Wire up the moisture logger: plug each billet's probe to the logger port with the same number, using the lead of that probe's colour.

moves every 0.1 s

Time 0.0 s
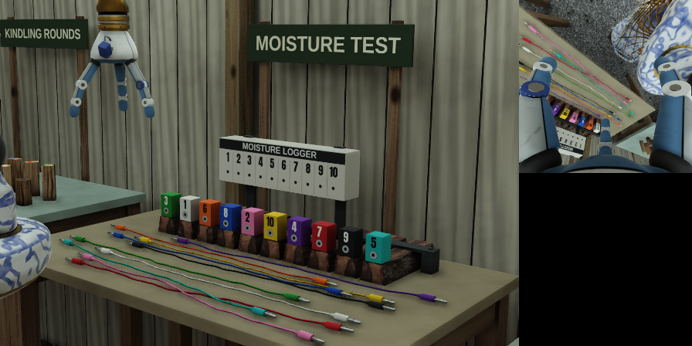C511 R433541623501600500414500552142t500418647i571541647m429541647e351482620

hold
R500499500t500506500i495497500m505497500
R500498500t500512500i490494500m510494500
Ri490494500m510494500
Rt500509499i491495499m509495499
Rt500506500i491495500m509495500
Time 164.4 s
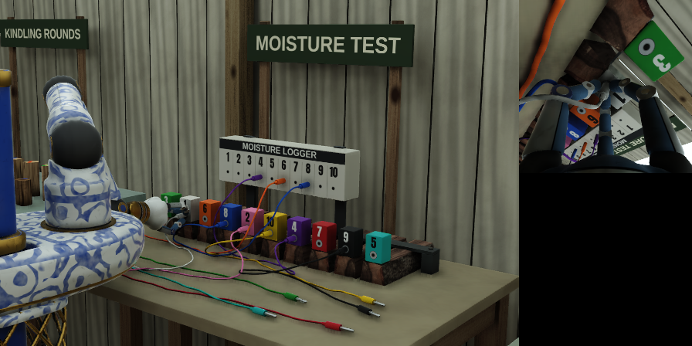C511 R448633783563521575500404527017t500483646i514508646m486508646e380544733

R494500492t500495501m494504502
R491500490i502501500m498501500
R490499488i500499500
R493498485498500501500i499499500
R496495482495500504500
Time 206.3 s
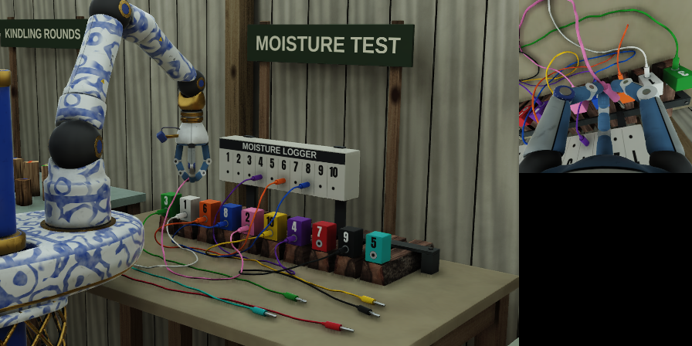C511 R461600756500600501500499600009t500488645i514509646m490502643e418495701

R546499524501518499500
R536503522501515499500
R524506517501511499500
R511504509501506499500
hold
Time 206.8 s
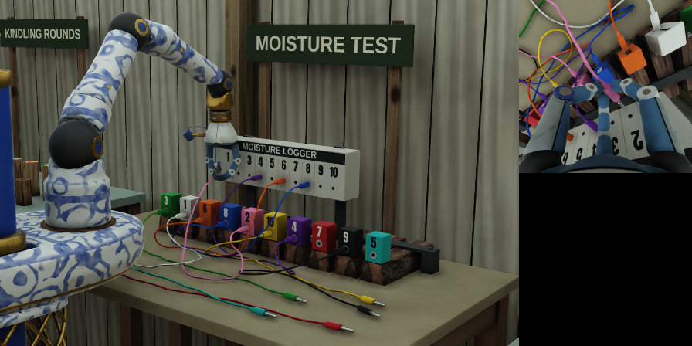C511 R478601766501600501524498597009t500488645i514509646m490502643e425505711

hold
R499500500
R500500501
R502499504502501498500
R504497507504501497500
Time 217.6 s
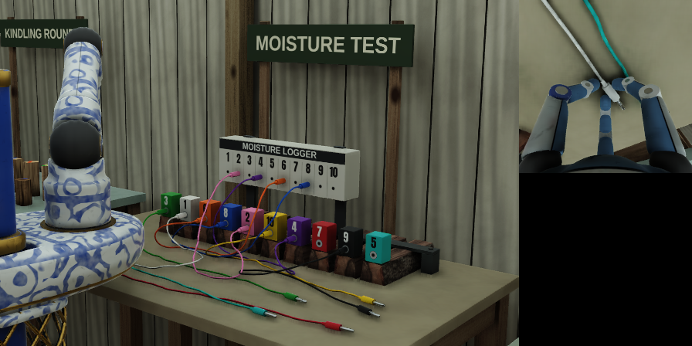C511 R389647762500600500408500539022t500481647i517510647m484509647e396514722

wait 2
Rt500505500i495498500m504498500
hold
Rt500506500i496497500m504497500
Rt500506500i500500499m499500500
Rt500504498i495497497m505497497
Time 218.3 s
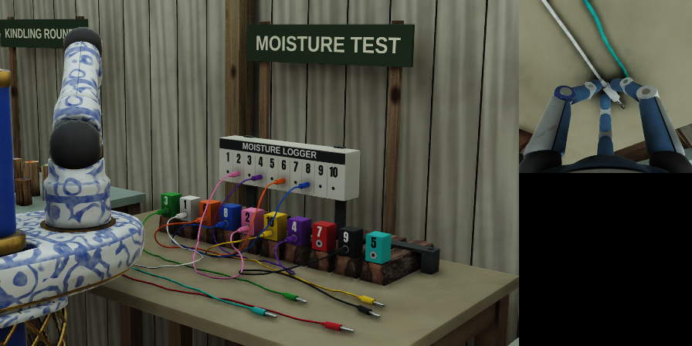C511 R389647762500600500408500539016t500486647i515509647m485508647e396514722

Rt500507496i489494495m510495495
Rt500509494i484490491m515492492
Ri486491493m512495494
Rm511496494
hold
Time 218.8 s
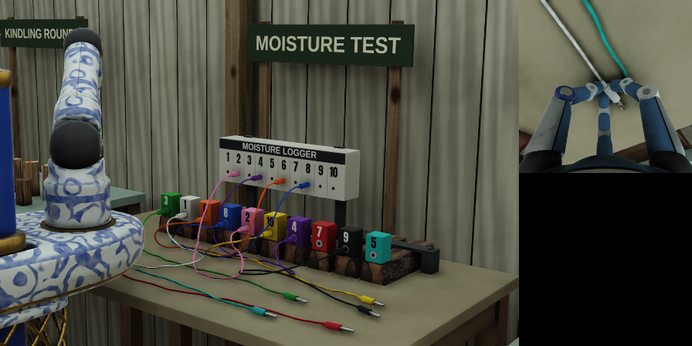C511 R389648762500600500408500539009t500489645i514508645m490503644e396514722

R500501501
R500499501
R501493501500502500500
R502484500501506500500
R506473499501511500500
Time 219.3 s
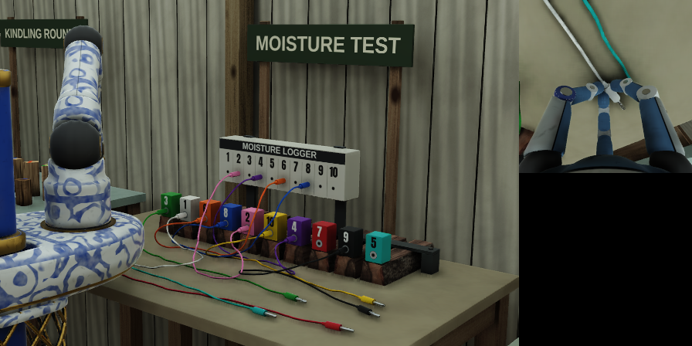C511 R390645762500600500409500542008t500489645i514509646m491502643e396512720

R513463499500516500500
R521458500500518500500
R527459499500519500500
R532463499500519500500
R536467500500519499500
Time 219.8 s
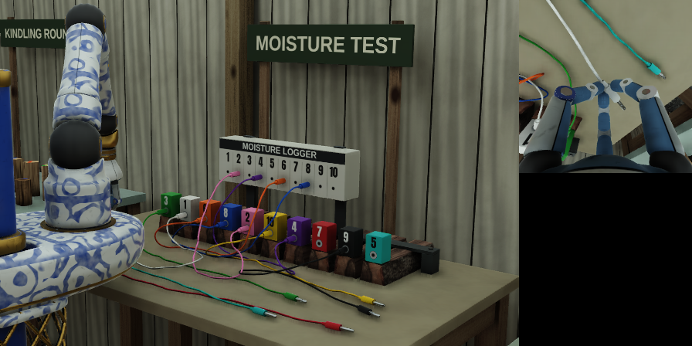C511 R401625762500600501427499568008t500489645i514509646m491502643e401500708

R539470501500520499500
R540472501500520500500
R542474501500519500500
R543477501500519500500
R544479502500519500500e508497496
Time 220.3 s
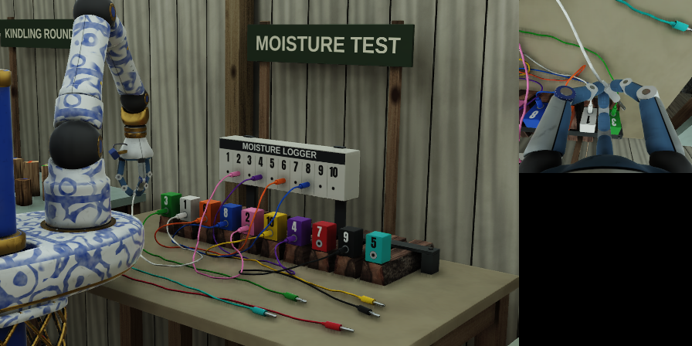C511 R420611762500600501452499588008t500489645i514509646m491502643e408494701

R545481503500519499500
R545483504500519499500
R546485504501519499500
R547487506501519500500
R547490508500519500500
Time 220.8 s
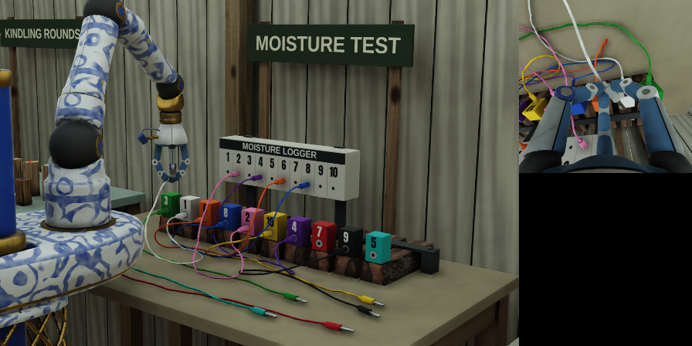C511 R447601764501600502489498599008t500489645i514509646m491502643e414495702

R547493511500519499500
R546497514501519499500
R540501515501517499500
R529505514500514500500
R517505511500509500500
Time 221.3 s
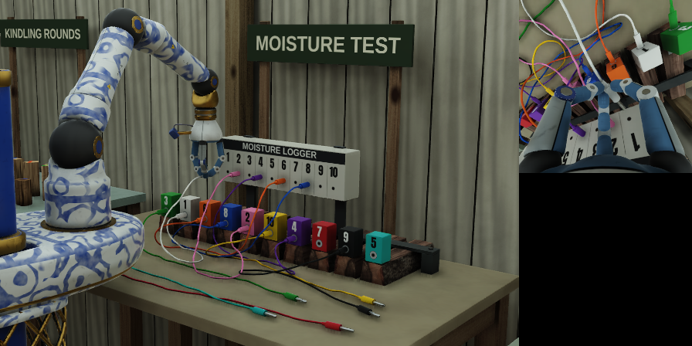C511 R468600771501600501521499598008t500489645i514509646m491502643e423504711

R506503506
hold
R499500499501500499500
hold
R500499500
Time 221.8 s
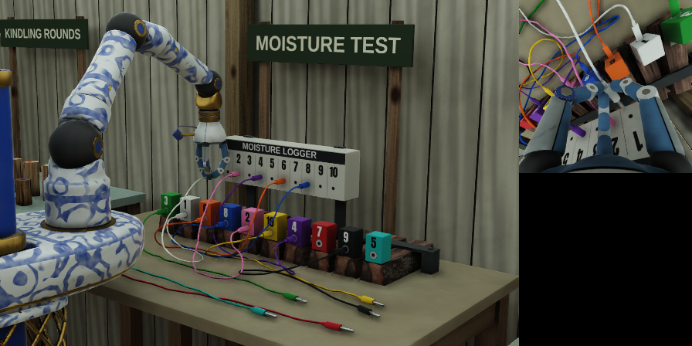C511 R470601772502600502524498597008t500489645i514509646m491502643e424505712

hold
hold
R502499504
R505498508500501500500
R506498509
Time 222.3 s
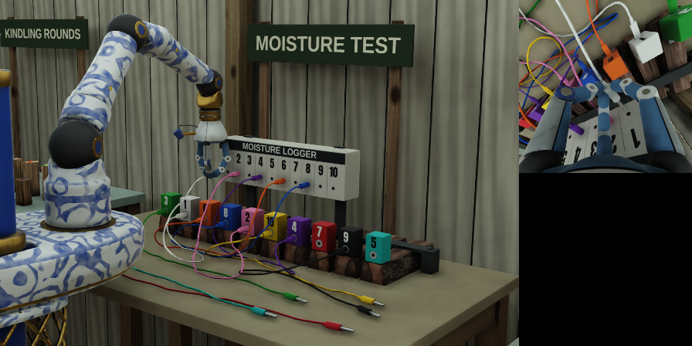C511 R471601774502600502524498597008t500489645i514509646m491502643e424506713

R506499508
R506499507
R506500506501500499500
R504501505505500496500
R503501504509500493500
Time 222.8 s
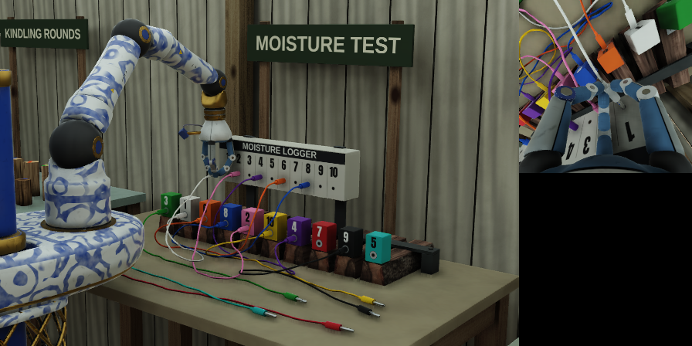C511 R474601778504600505525495597008t500489645i514509646m491502643e425508714

R503500503508499494500
R504499505
R506499507501500499500
R506500508
R505500505
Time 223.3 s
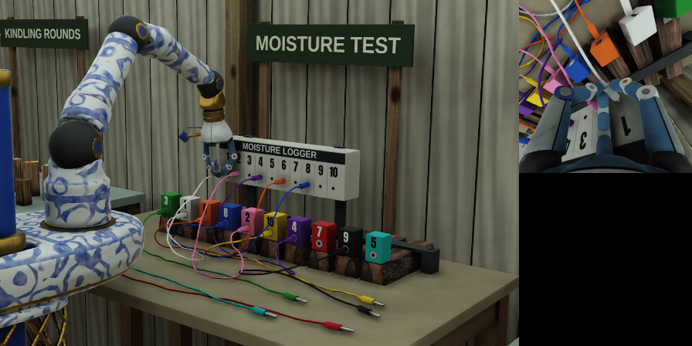C511 R476601780509599511524487596008t500488645i514507646m492500642e425507713

hold
Rm507501497
R502500503
hold
Rt500507497i489495495m505501498
R501500501503501498500t500502499i496498498m502500499
R499500499507501496500t500499500i501500500m499500500
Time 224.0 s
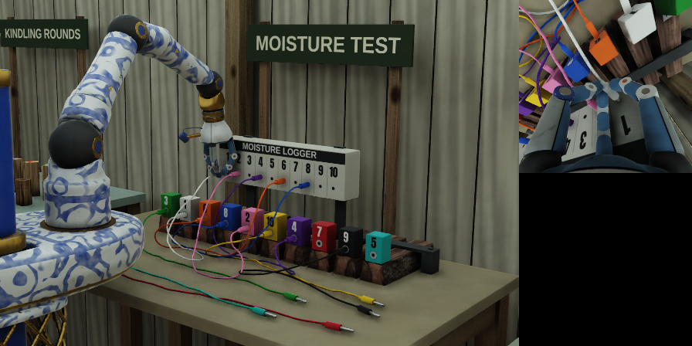C511 R476601780512598514524483596010t500487645i515507646m491499642e424506713

R497500497511502494500t500499500i501501500m499501500
R496501496514503492500t500499500i501501500m498501500
R495501495515504491500
R495501495516503491500m499501500
R496501496516503492500
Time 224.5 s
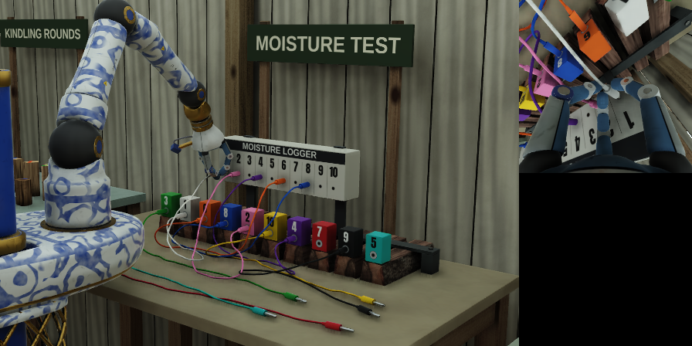C511 R475601779527589538525456586013t500486645i517508647m490501642e419497704

R497501496516503492500t500499499
R497502496515504491500i499499500
R497502496515504491500
R496502496516503491500
R497501496516503491500t500500501m499501501
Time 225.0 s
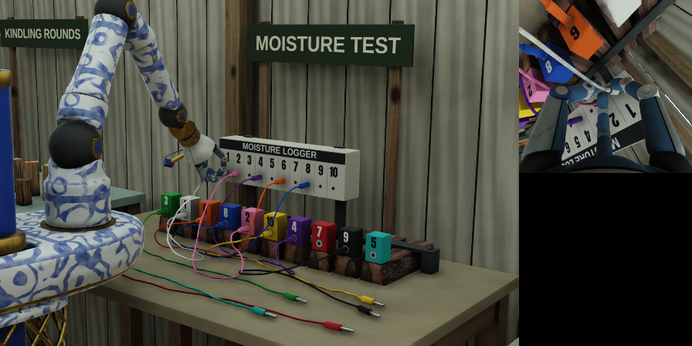C511 R473602777543570558521430569013t500485644i516508647m489501642e420494698

R497501497516503491500t500499502i500501500m497504503
R496501498515503491500t500498502m496506503
R497501499510502494500t500498501m496506503
R499500499t500498500i500501500
Rm498503501
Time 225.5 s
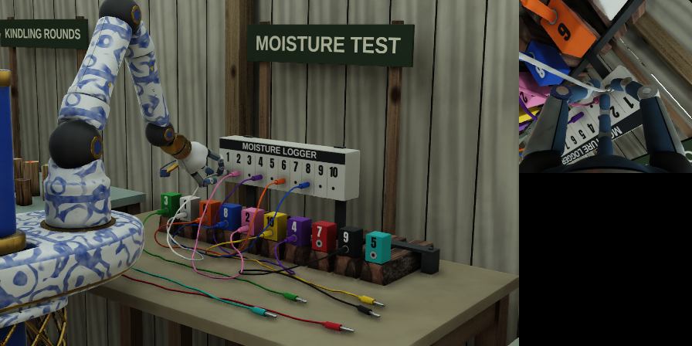C511 R472601776552554566515418555019t500482646i516509647m485507646e422496700

Rt500499500
hold
hold
R499501499506502497500t500504500i495497500m504498500e505505506
R497501498513503493500
R497503498515503491500t500504500
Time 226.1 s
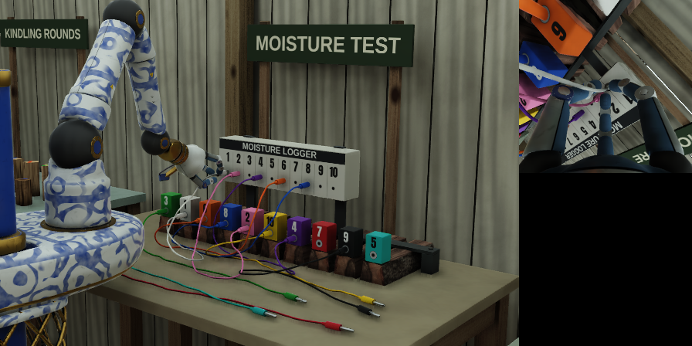C511 R472601776557543570511411545013t500485646i512507647m487507646e424498703

R497502498515503491500t500504500i495497499m504498500
R500501501510502494500t500504500m504498500
R503500505t500501500i499500500m501500500
R506500507t500507496i490494494m510494494
R507499507t500515492i481489488m518489488
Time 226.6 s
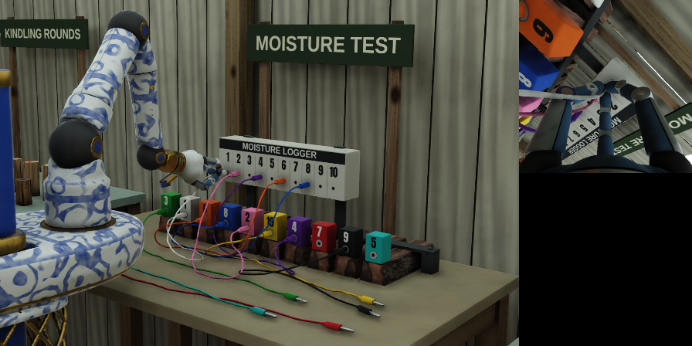C511 R473601777561531573506406535005t500488646i509504646m491505645e425504710

R508499509t500513494i484491490m515492491
R511500513t500512494m514493492
R513501515t500513493
R513502515t500514493i483492490m515493491
R511501512t500515492i482492489m516493490
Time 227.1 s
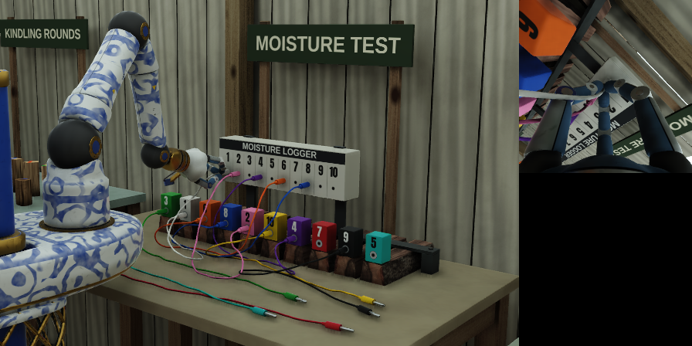C511 R475601780561531573506406534004t500487647i509501645m491502644e426505710

Rt500516491i481492488m517493490
R510503511t500518491i480492488m518493490
Rt500519490i479492487m519493489
R509503510
R505503505t500513492i485495492m513496493
R500503498t500503497i498503499m501503500
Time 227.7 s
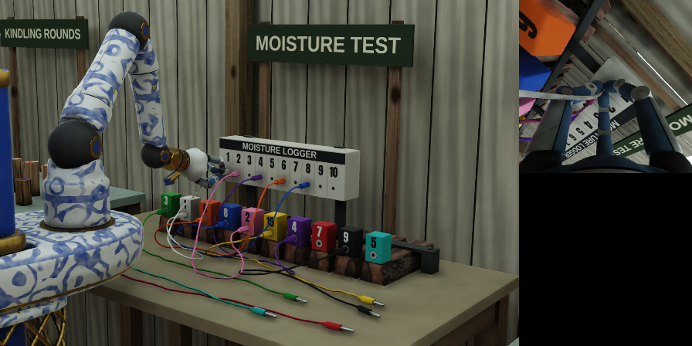C511 R475601780561530573506406534004t500487647i509501645m491501644e426505710

R499501491497500502500t500495500i507508502m493508503
R498497485494500505500t500493501i509508502m491508503
R499487482491501508500t500492501i509506501
R501479482488501510500t500497500i505503501m496503501
R500477478491504512500i501501500m499500500
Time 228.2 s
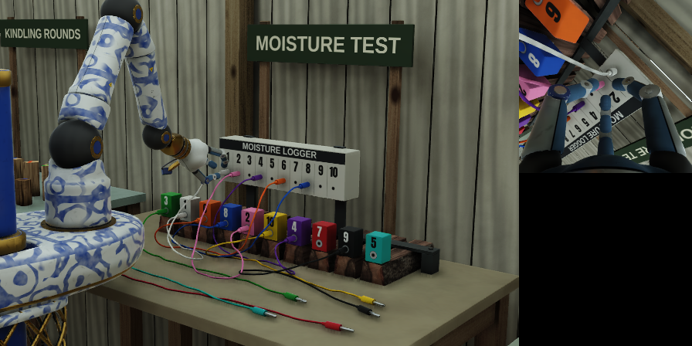C511 R475596772557547567517413546023t500480646i518510647m483510647e423495699

R500480470496508512500
R505488462499511513500i499499500
R512495457500513514500
R516502454500514515500
R518506454499514515500
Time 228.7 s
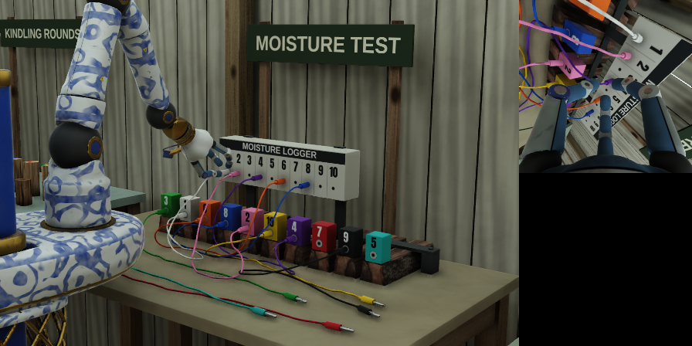C511 R479592750556562555547422540022t500481646i517509647m483509647e419485680

R521508456499514515500
R522510457498514515500
R522512455498513515500
R521513453498513514500
R520514451497514514500
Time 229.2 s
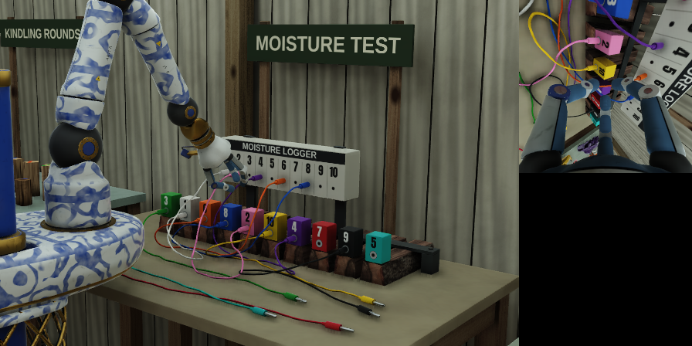C511 R489598729550576542572437528022t500481646i517509647m483509647e423484671

R520515452497514515500
R522515452497514515500
R524516451497514514500
R524517452496514513500
R524517453496514513500
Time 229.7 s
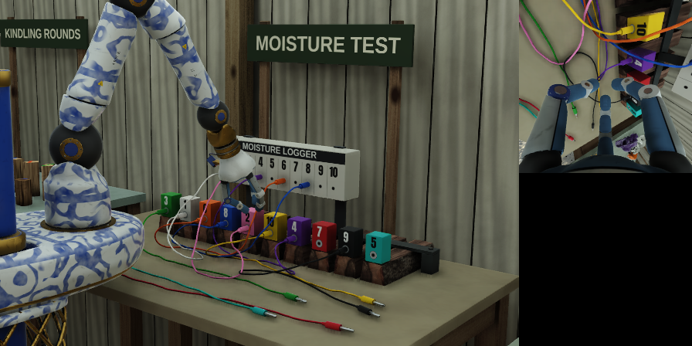C511 R501608701535590525592462509022t500481646i517509647m483509647e435486659

R524518453495515513500
R525519453495515513500
R525520454495514512500
R525521453495515512500
R524521454495515511500
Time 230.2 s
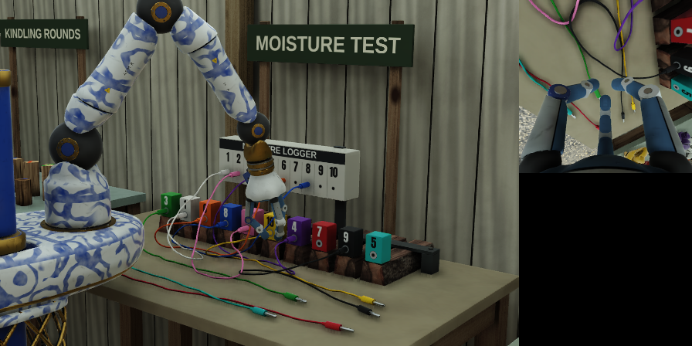C511 R513619676518598511598484485022t500481646i517509647m483509647e451494653

R524522455495515511500
R524524456494515510500
R523525458494514510500
R518523467495512508500
R512518478497509505500
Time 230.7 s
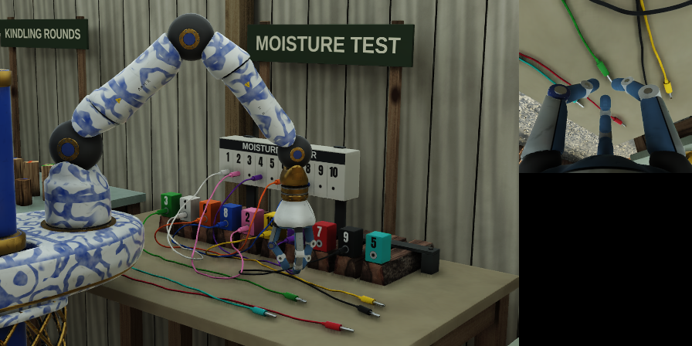C511 R523631655501600501593499463022t500481646i517509647m483509647e467507649

R506511489498504502500
hold
hold
hold
R493504508500501500500
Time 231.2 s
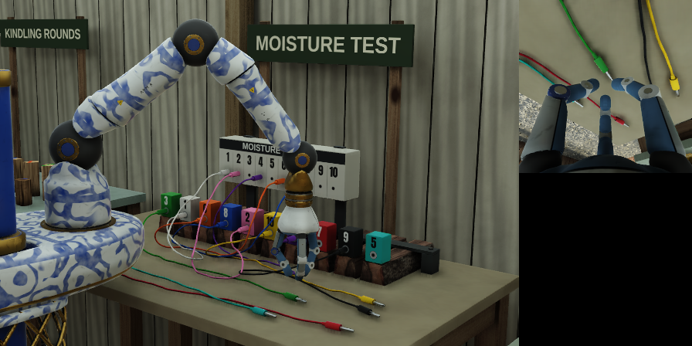C511 R524633653500600500592500461022t500481646i517509647m483509647e469510649

R487510515
R488518515500501500500
R492525510
R495526505500501500500
R497522502
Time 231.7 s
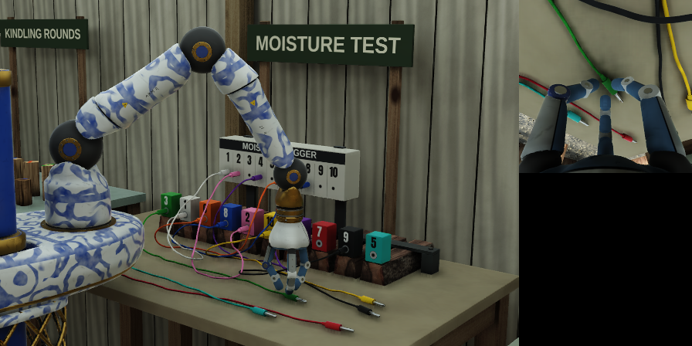C511 R519644659500600500591500459022t500481646i517509647m483509647e472514654

R499516501
R500511500
R500505500
R499503500
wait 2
Rt500504500i496498500m504498500
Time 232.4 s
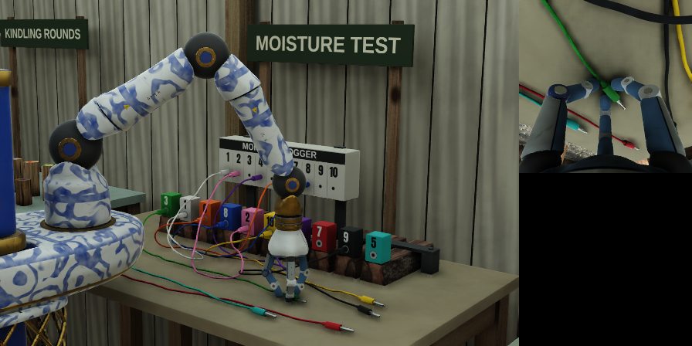C511 R519647659500600500591500459022t500481646i516509646m483509646e474517654

hold
Rm504498500
Rt500504500i500501500m500501500
Rt500504500m500501500
Rt500505500
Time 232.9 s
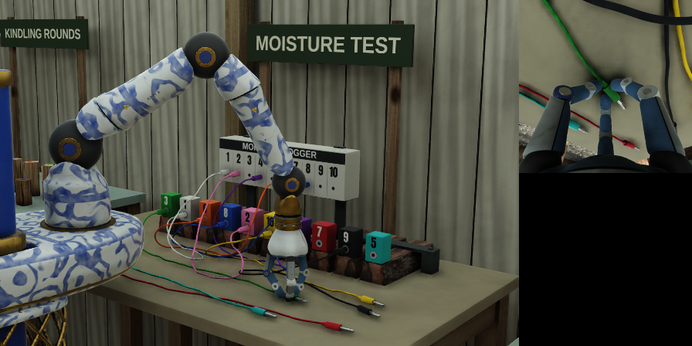C511 R519647659500600500591500459017t500486647i515509646m485509647e474517654

Rt500505500
Rt500501499i498498499m502498499
Rt500504497i493494496m508495496
Rt500508495i488491493m513493493
Rt500510495i486492493m513494493
